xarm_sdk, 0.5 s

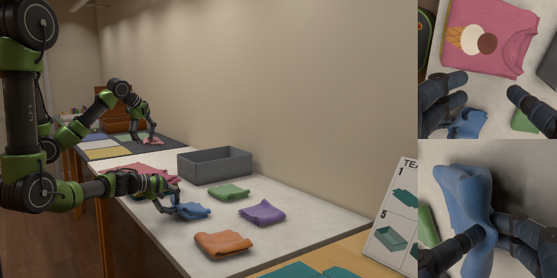R 503 -39 43, 64 0 -76, -76 0 -64, 3, tips 0 -9 142, 12 11 144, -12 10 144. L 493 237 248, 13 0 -99, 95 27 13, 40, tips 0 29 145, 12 -28 147, -12 -28 147. Base. Camera 64 -1133 538, 46 86 -21, 88 -47 -3
right.set_servo_cartesian([502.7, -38.9, 42.8, -139.9, 0.2, -89.8])
right.set_gripper_position(17)
right.move_thumb(0.0, -9.3, 141.7)
right.move_index(11.5, 10.5, 144.4)
right.move_middle(-11.5, 10.3, 144.4)
left.set_servo_cartesian([493.1, 236.6, 247.7, 172.5, 1.9, 105.4])
left.set_gripper_position(266)
left.move_thumb(0.0, 28.8, 145.4)
left.move_index(11.5, -28.1, 146.9)
left.move_middle(-11.5, -27.6, 146.8)
base.move(0.0, 0.0, 0.0)

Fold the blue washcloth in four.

right.set_servo_cartesian([489.3, -38.4, 34.1, -141.7, -0.1, -89.9])
right.set_gripper_position(0)
right.move_thumb(0.0, -6.3, 140.7)
right.move_index(11.5, 7.5, 143.4)
right.move_middle(-11.5, 8.3, 143.4)
left.set_servo_cartesian([493.2, 236.7, 247.7, 172.5, 1.9, 105.4])
left.set_gripper_position(265)
left.move_index(11.5, -28.2, 146.9)
left.move_middle(-11.5, -27.7, 146.8)
base.move(0.0, 0.1, 0.0)
